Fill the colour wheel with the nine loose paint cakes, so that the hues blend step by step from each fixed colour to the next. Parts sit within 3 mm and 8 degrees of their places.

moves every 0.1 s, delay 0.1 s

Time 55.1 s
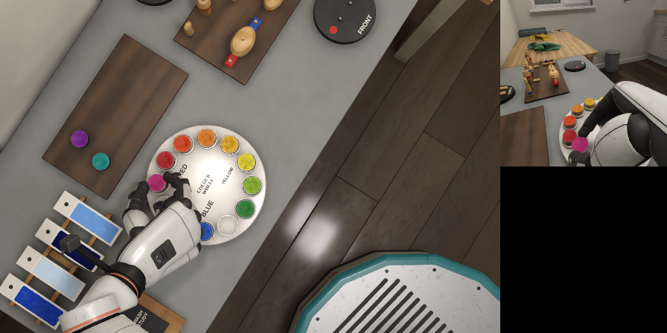C586 R464826267480580557593497536012t521543676i522589678m510564589r486560579l469559572e519709188

R501506500
R501513500t500506499i501494499m500500501l501500501
R501513500t501505499m500500502r500500501l501499502
R501508500i501494499m499499503r500500502
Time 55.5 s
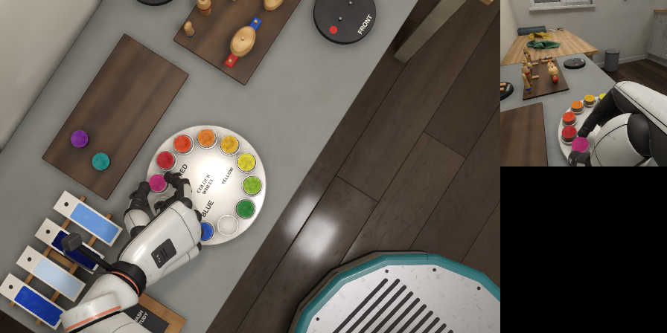C586 R464830267481580557593497536013t521543677i522589678m510564589r486560580l469559573e518711188

Ri501495499m499499504r500499503l501499502
R501500500t500504499l501499502
R501499500m500500503r500499502l501499502
hold
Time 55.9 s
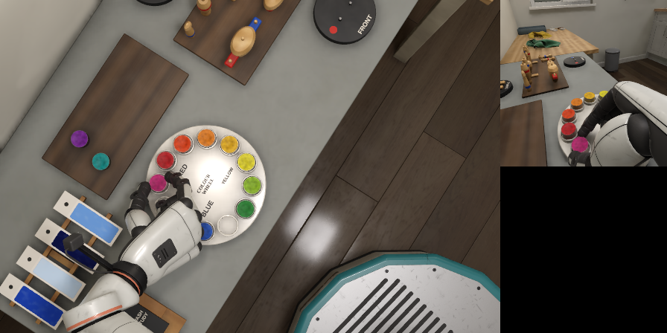C586 R464832267480580557593497536012t522542677i522590679m509562593r486559583l470558575e517712188

Rt500503499i500496499
Rt500501500i500499500m500500499
R502500499t500499500i500501500r500500499l500500499
Rt500499500i500501500
R501499500t500498500i500502500
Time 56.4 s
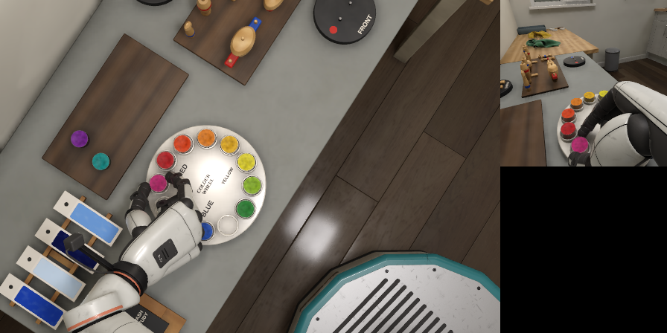C586 R465832267480580557593497536014t521541677i522590679m509563593r486559583l469557576e517712188

R501498500t500498500i500503500
R501495500t500496500i499506500m500500502r500500502l500500502
R501485500t500498500i499504500m500498505r500500505l500500504
R500477501i499502499m500497506l500500504
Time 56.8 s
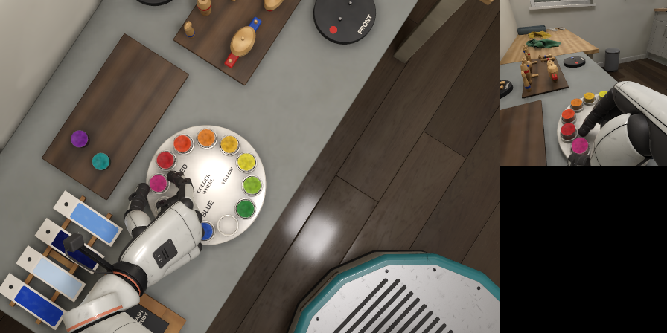C586 R464831267480580557593497536019t521538677i522595679m509562594r486559584l469557576e517712188

R493484505500496500500m500498506r499500505l500500504
R484496511500492500500m500500503
R474501518500489500500m500500503r500500503l500500502
R466498522500488500500m500501503r500500503l501500502
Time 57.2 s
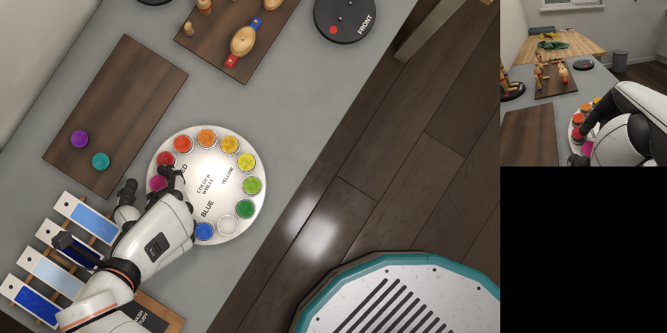C586 R459826270476580555590497543019t521538677i521596678m509560601r486559590l469557581e519709188

R462496524501487501500
R460498525501487501500m500501502r500499502l501499501
R462500524501487501500m500501502l500499501
R466502521501487501500i500499500r500499501
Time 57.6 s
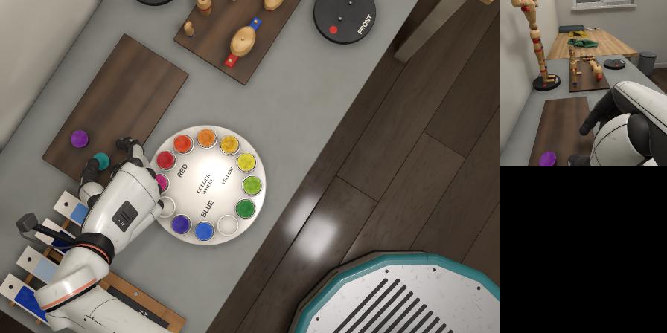C586 R441826280467580550581497559019t521538677i521596678m509560603r486558593l469557583e516716192

R474504517501488501500m499501502l501499501
R482506512501490502500
R491504506500494502500
hold
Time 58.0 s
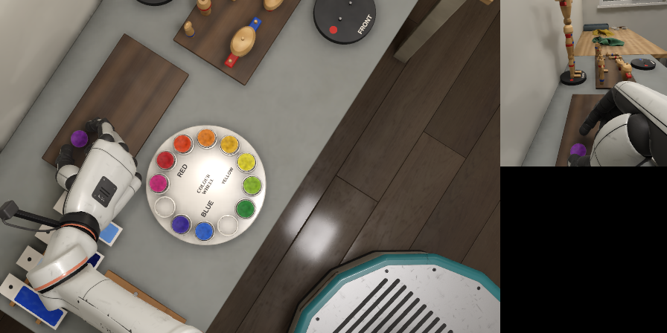C586 R430828287459580544571497571020t521538677i522596678m509561605r486557594l470555584e515723196

R501499500
hold
hold
hold
R501508500t500505500i500496500
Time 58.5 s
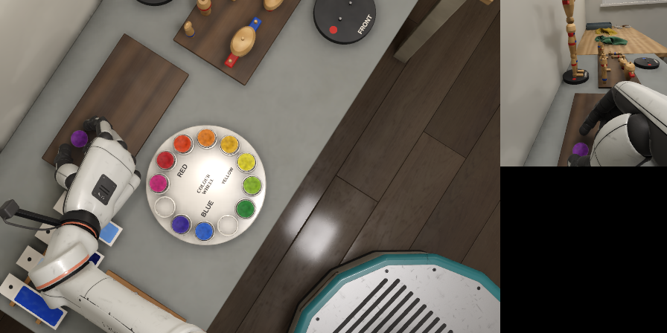C586 R430828287458580544570498571020t521538677i522596678m509561605r486557594l470555584e515723196

R501515499
R502514499t500505500i500495500
R501505500t500504500i500495500
Ri500495500
